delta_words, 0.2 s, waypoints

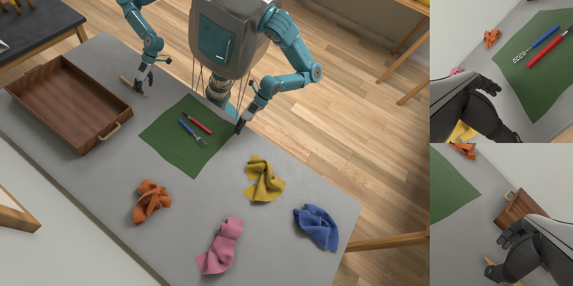R -235 923 792, 1 100 0, -60 0 -80, 45, tips 15 17 125, 21 77 125, 4 77 125. L 247 910 609, 2 100 4, 61 -4 79, 96, tips 15 12 123, 21 -106 124, 4 -106 125. Base. Camera 1792, 10 87 48, 99 -12 0

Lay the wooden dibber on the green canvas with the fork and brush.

R left 30 down 4 away 18 tipaway 0 open 1t500500500i500500500m500500500 L right 0
